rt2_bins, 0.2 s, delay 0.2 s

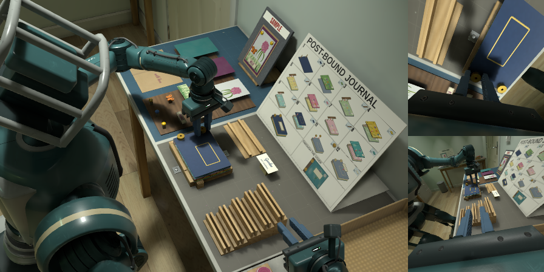R 448 -275 182, 1 95 -30, 100 1 4, 18. L 444 182 62, 0 0 -100, -96 -27 0, 27. Base. Camera 63 -718 1021, 28 65 -71, 92 -39 0

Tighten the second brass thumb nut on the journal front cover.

0 128 128 128 128 128 128 213 128 128 128 128 128 121 255 128 128 128
